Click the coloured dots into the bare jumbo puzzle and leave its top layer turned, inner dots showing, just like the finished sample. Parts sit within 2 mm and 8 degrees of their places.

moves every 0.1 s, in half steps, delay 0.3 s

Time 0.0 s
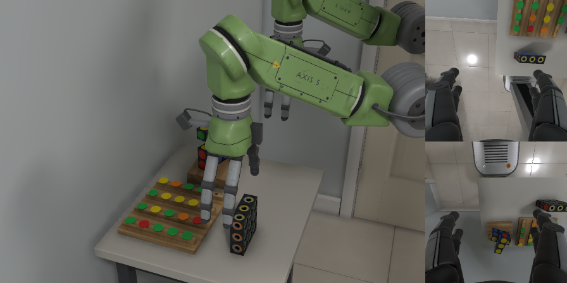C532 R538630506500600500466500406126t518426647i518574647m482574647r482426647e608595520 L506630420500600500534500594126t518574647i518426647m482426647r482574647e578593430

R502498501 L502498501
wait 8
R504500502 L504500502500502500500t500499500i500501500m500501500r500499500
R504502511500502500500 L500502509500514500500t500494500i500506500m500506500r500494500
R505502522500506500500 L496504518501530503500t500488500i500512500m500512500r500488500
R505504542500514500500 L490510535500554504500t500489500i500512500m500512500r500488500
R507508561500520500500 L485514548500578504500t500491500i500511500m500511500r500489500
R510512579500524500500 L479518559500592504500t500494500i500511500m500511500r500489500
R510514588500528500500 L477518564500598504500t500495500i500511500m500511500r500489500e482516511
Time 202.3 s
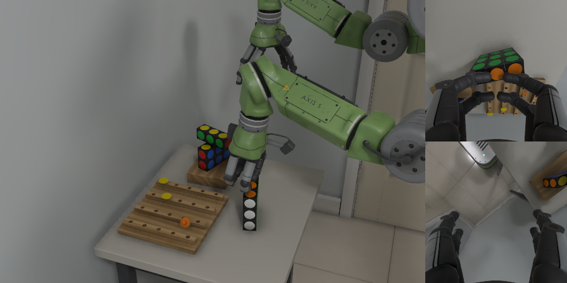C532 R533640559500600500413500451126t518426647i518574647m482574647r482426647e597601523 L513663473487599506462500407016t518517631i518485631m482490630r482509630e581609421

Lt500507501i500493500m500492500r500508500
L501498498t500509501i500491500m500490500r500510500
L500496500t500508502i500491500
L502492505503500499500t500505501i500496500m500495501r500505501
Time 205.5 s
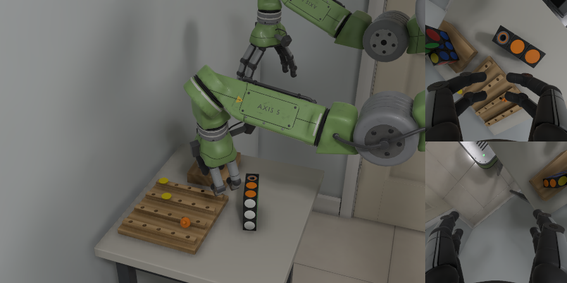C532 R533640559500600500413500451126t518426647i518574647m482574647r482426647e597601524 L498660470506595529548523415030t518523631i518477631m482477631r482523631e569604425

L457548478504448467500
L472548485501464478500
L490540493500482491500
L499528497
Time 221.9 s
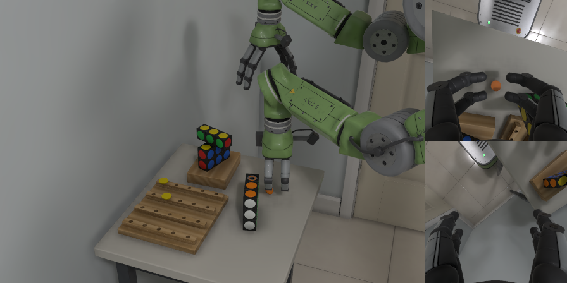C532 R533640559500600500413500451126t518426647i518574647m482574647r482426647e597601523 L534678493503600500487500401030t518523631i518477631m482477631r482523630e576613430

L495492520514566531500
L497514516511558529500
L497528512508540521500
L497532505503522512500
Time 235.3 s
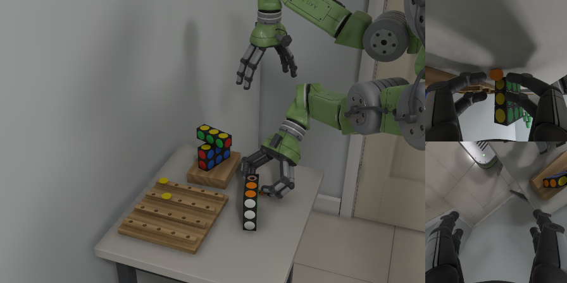C532 R533640559500600500413500451126t518426647i518574647m482574647r482426647e597601523 L523681489448568448571500429030t518523631i518477631m482477630r482523631e574608453

L502500496t500494500i500505500m500508500r500495500
Li500505500m500505500r500495500
Lt500497500i500505500m500505500r500495500
L501500498t500498500i500505500m500505500r500495500
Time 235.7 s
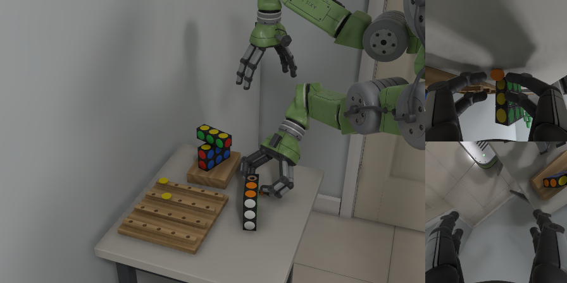C532 R533640559500600500413500451126t518426647i518574647m482574647r482426647e597601523 L522681489448568448571500429026t518521631i518478631m482478630r482522631e574608453

Lt500498500i500505500r500495500
Lt500501499i500501499m500501499r500499499
Lt500499498i500504497m500502498r500497498
Lt500498497i500507496m500504497r500496497
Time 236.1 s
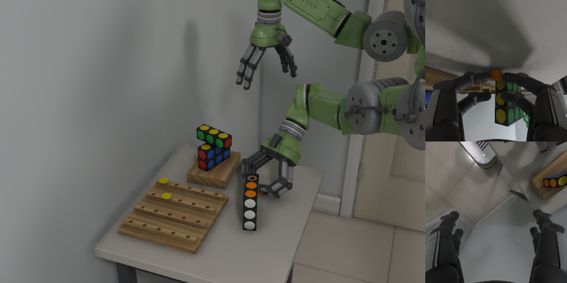C532 R533640559500600500413500451126t518426647i518574647m482574647r482426647e597601523 L522681489448568448571500429017t518517631i518483631m482485631r482516631e574608453

Lt500497498i500506497
Lt500496499i500507498m500504499r500496499
L501498498t500495499
L501488498i500507497r500498500
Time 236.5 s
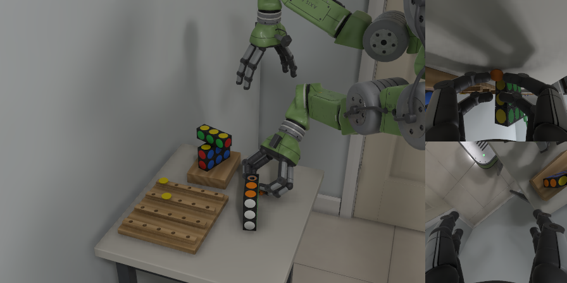C532 R533640559500600500413500451126t518426647i518574647m482574647r482426647e597601523 L522681489448568448571500429017t518517630i518484630m482489628r482512629e574608453

L499474497
L499448497501502498500
L497426492503504495500
L491410485508508482500
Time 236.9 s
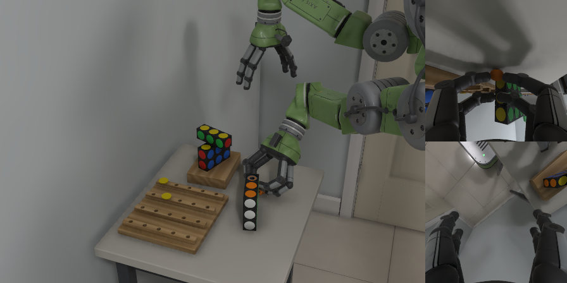C532 R533640559500600500413500451126t518426647i518574647m482574647r482426647e597601523 L522680489448568448571500429017t518517631i518484631m482491628r482509628e574608453

L485408475513514471500
L477424468518522462500
L473444463522526457500
L473470463526528457500
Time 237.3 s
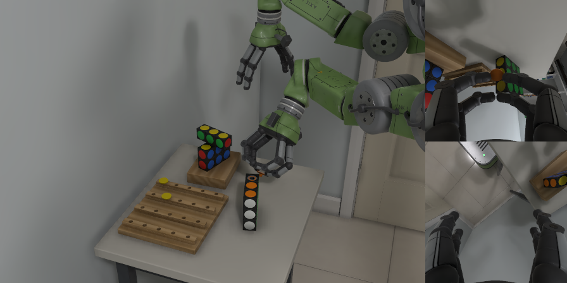C532 R533640560500600500413500451126t518426647i518574647m482574647r482426647e597601523 L521665488452575454567497426017t518517631i518484631m482492628r482509628e575604446

L476490467528530458500
L479504468526530463500
L481508474522524471500
L489512482515516481500
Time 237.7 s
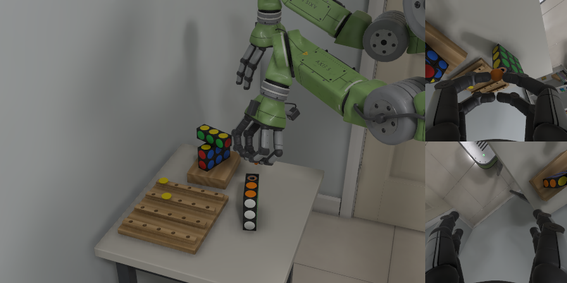C532 R533640559500600500413500451126t518426647i518574647m482574647r482426647e597601523 L517656481471593477550494414016t518517631i518484631m482492628r482509628e576599432

L495516491509508491500
L500512496503504497500
L501508498
hold
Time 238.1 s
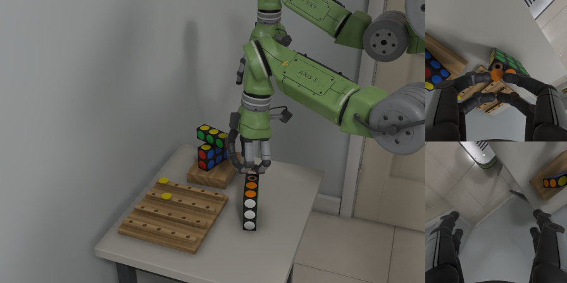C532 R533640559500600500413500451126t518426647i518574647m482574647r482426647e597601523 L514658477486599494536500407016t518517631i518484631m482492628r482509628e577600426

Le493552506
Le493552506
Le493552506
hold
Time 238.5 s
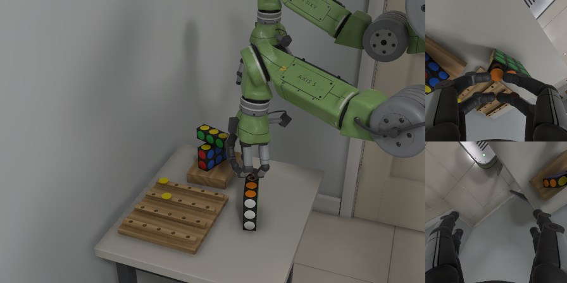C532 R533640559500600500413500451126t518426647i518574647m482574647r482426647e597601523 L513659477487599495535500406016t518517631i518484631m482492628r482509628e577601426

hold
L503502499
L504506500
L504512500
L503516499
L501514498
L501510498
hold
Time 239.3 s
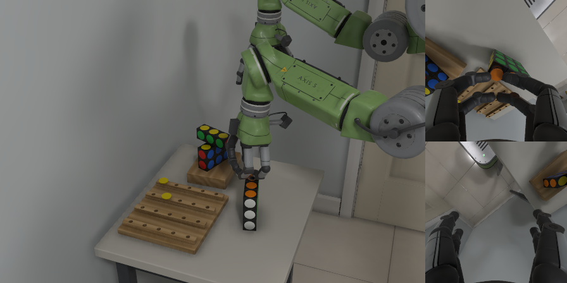C532 R533640559500600500413500451126t518426647i518574647m482574647r482426647e597601523 L514661477487599495535500406016t518517631i518484631m482492628r482509628e577601426

hold
hold
L503500499t500498499i500504498
L503502499t500500499i500501500
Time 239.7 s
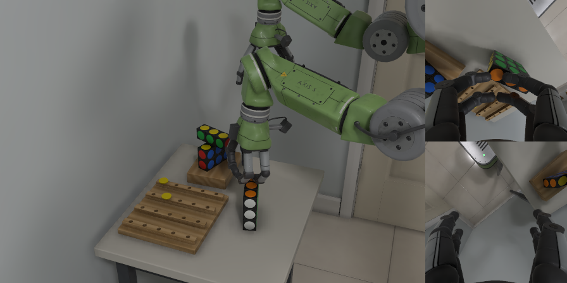C532 R533640559500600500413500451126t518426647i518574647m482574647r482426647e597601523 L514663477487599495535500406016t518517631i518484631m482492628r482509628e577602426

Lt500501500i500499500m500499500r500501500
Lt500502500i500498500m500498500r500502500
Lt500503500i500497500m500497500r500503500
Lt500504500i500496500m500496500r500504500
L501498498t500508501i500492500m500489501r500511501
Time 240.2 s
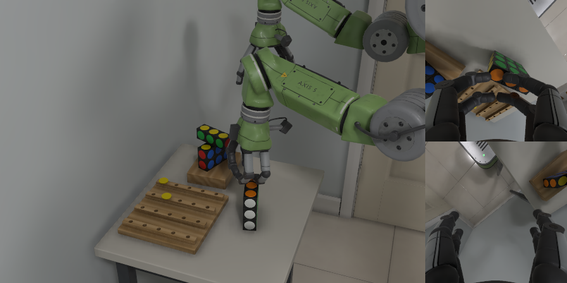C532 R533640559500600500413500451126t518426647i518574647m482574647r482426647e597601523 L514664477487599495535500406017t518517631i518484631m482491628r482509628e577602425

L502496496t500508502m500489502r500511502
L502492492498500499500i500497500m500491502
L502490486495500497500t500502501
L504492478493500497500t500497499m500498501r500502501
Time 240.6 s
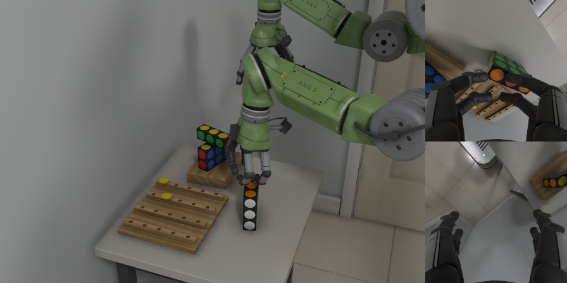C532 R533640559500600500413500451126t518426647i518574647m482574647r482426647e597601523 L514663477487599495535500406029t518523631i518479631m482484628r482516628e577602425

L503498475492500498500t500496498
L501508483
L502520492
L502522496t500499500
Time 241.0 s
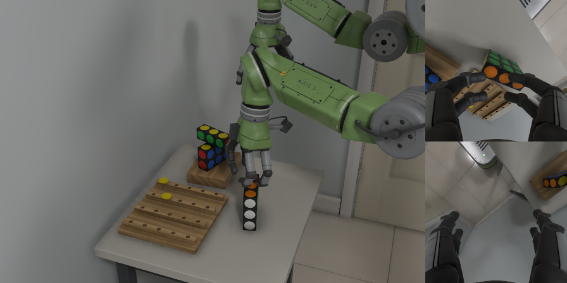C532 R533640559500600500413500451126t518426647i518574647m482574647r482426647e597601523 L514662473489599492535496406033t518525632i518477631m482478630r482522630e577601425

L502524496
L503522495
hold
Lt500500502i500497504
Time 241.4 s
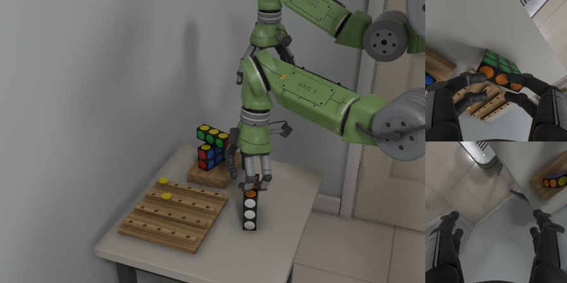C532 R533640559500600500413500451126t518426647i518574647m482574647r482426647e597601523 L514664472488599491535496406029t518523630i518478628m482478630r482522630e578602425

Li500497505
Lt500501503i500497506
L505510494i500496506
L505502494t500501503i500496507
L503494495t500502503
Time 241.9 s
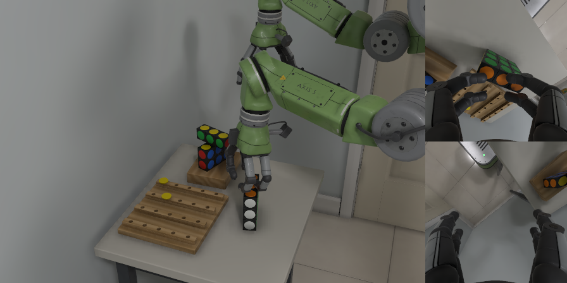C532 R533640559500600500413500451126t518426647i518574647m482574647r482426647e597601524 L514664472489599492535496406028t518522629i518478627m482478630r482522630e577602425

L502486496i500496506
L503484497t500500499i500496504
L503486499t500499498i500498501
L503490499i500502497
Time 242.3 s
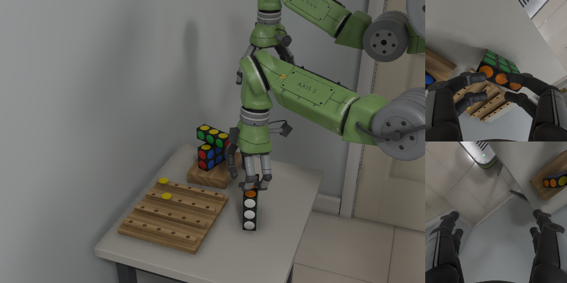C532 R533640559500600500413500451126t518426647i518574647m482574647r482426647e597601524 L514663472489599491535495406030t518523632i518477631m482478630r482522630e578601425

Li500503496
hold
hold
L501492498498502499500t500505500i500495499m500494500r500506500
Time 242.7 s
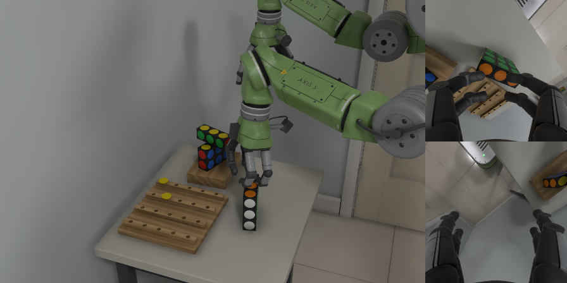C532 R533640559500600500413500451126t518426647i518574647m482574647r482426647e597601523 L514661472489599490535495406032t518523631i518475634m482478630r482522630e578600425

L503484499496508498500t500510502i500489502m500488503r500512503
L503478503493524497500t500512506i500487507m500486507r500514507
L505480504485542493500i500490506r500510506
L506486507478560490500t500504503
L505492509474574486500m500499501
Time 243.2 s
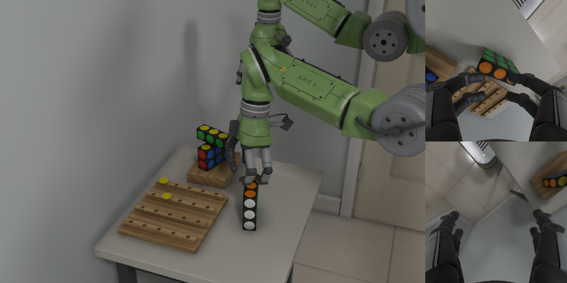C532 R533640559500600500413500451126t518426647i518574647m482574647r482426647e597601523 L514659472489599489532494406039t518528631i518473631m482473631r482527631e577600425

L505498509472580480500
L507500508471582478500
L507500508470580475500
L507500508471578471500t500501501
